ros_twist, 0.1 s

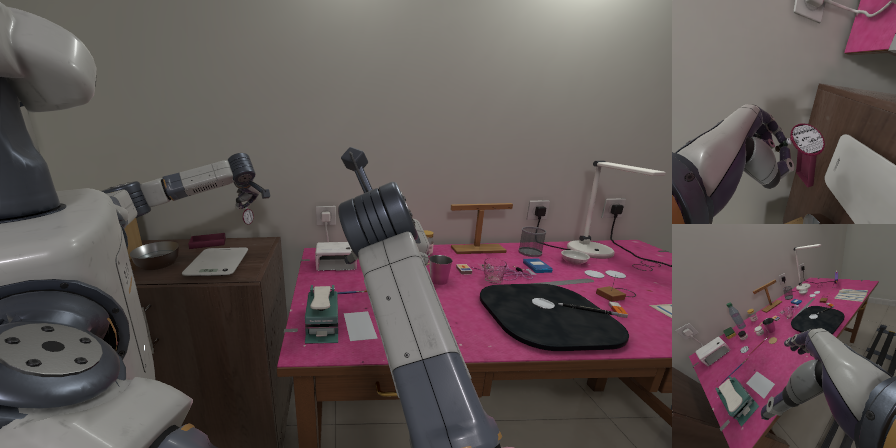R 508 -66 305, 10 74 -67, 99 -11 2, 96, tips 15 -12 123, 21 106 124, 4 106 125, -13 107 122, -28 104 102. L 466 662 230, -33 50 -80, -81 -59 -3, 0, tips 17 -35 106, 19 -56 107, 7 -43 67, -10 -42 60, -21 -41 55. Base. Camera 167 -474 533, 50 81 -32, 85 -53 -3

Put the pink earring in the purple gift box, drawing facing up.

right_twist: {linear: {x: 0.000, y: 0.000, z: 0.000}, angular: {x: 0.00, y: 0.00, z: 0.00}}
right_gripper: {position: 0.096}
right_thumb: {thumb_x: 0.000, thumb_y: 0.000, thumb_z: 0.000}
right_index: {index_x: 0.000, index_y: 0.000, index_z: 0.000}
right_middle: {middle_x: 0.000, middle_y: 0.000, middle_z: 0.000}
right_ring: {ring_x: 0.000, ring_y: 0.000, ring_z: 0.000}
right_little: {little_x: 0.000, little_y: 0.000, little_z: 0.000}
left_twist: {linear: {x: -0.093, y: 0.194, z: -0.025}, angular: {x: 0.07, y: -0.04, z: 0.37}}
left_gripper: {position: 0.000}
left_thumb: {thumb_x: 0.000, thumb_y: 0.000, thumb_z: 0.000}
left_index: {index_x: 0.000, index_y: 0.000, index_z: 0.000}
left_middle: {middle_x: 0.000, middle_y: 0.000, middle_z: 0.000}
left_ring: {ring_x: 0.000, ring_y: 0.000, ring_z: 0.000}
left_little: {little_x: 0.000, little_y: 0.000, little_z: 0.000}
cmd_vel: {linear: {x: 0.000, y: 0.000}, angular: {z: 0.00}}
